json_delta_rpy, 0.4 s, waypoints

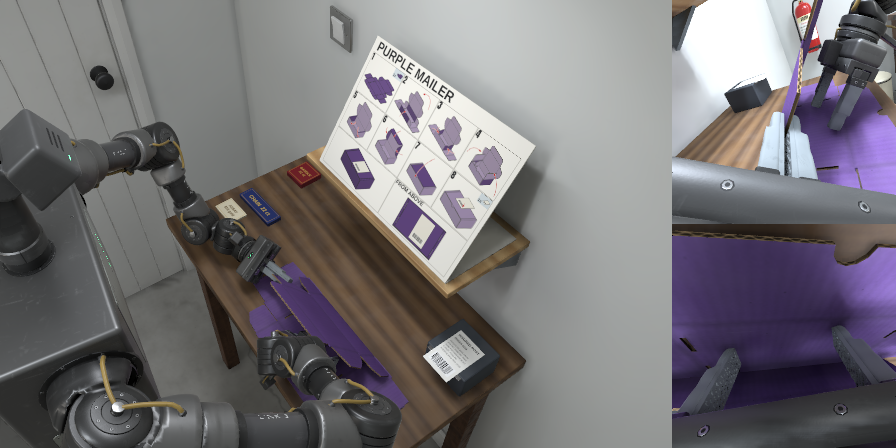R 467 -25 18, 56 27 -78, -43 90 0, 90. L 469 137 93, 32 -95 0, -79 -27 -56, 3. Base. Camera 181 -644 1212, 32 59 -74, 88 -48 0

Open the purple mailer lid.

{"right": {"position": {"x": 1.9, "y": -1.1, "z": -8.7}, "rotation": {"roll": -0.2, "pitch": 0.6, "yaw": -0.8}}, "left": {"position": {"x": 54.5, "y": 3.4, "z": 27.6}, "rotation": {"roll": 1.6, "pitch": 26.4, "yaw": 1.2}}}
